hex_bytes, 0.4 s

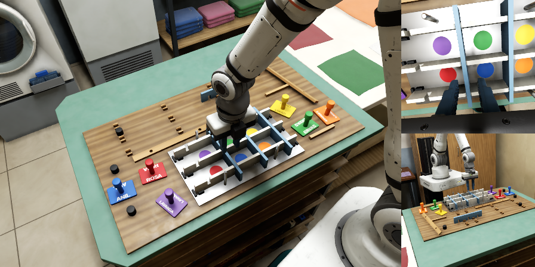R 47 618 473, 0 100 1, 90 0 44, 28. Base. Camera 719, -4 77 64, 100 5 0

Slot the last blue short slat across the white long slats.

BCE9687347FE80AD7CBE7800800800
